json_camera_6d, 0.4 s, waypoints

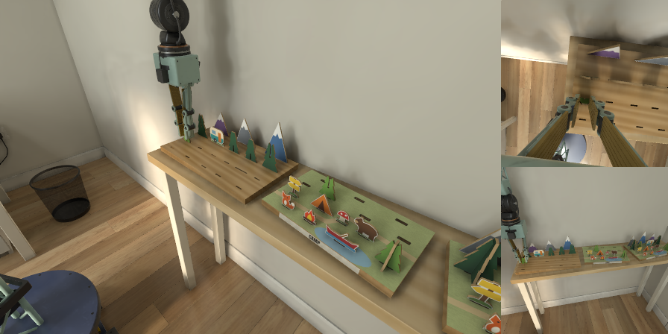R -219 -125 862, -1 84 54, 72 38 -58, 24. Camera 1184, 0 -84 -54
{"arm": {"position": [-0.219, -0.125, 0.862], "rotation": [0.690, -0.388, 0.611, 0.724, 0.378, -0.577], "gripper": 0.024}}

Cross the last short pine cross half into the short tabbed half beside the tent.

{"arm": {"position": [-0.216, -0.152, 0.841], "rotation": [0.696, -0.386, 0.606, 0.718, 0.381, -0.582], "gripper": 0.000}}
